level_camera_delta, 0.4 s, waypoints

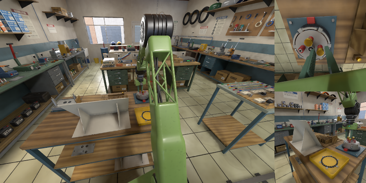R 30 530 840, 0 100 0, -93 0 -36, 28. Base. Head -22 32. Camera 623, 0 54 84, 100 0 0

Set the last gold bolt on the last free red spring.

R500488500500500500499 B500500500
